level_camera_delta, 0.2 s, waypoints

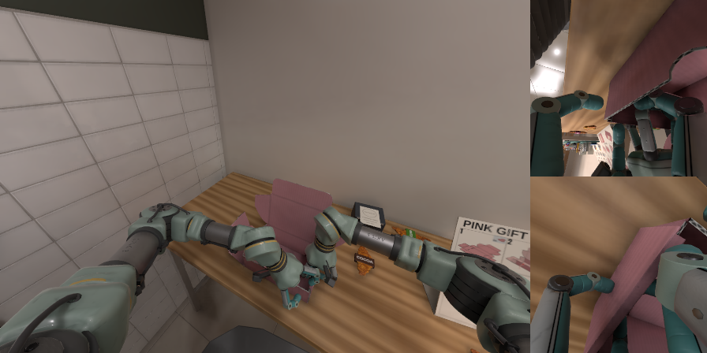R 167 599 338, -6 100 -3, -86 -3 51, 7, tips 0 -15 129, 6 7 127, -7 7 128. L 113 560 281, 53 85 1, -43 25 87, 46, tips 0 31 133, 26 -16 132, -27 -15 133. Base. Camera 1427, 0 52 85, 100 0 0

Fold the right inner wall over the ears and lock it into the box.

R505503507500499500493t500501500i498499499m502498499 L500506500499500504499i500500500m502501506 B500500500
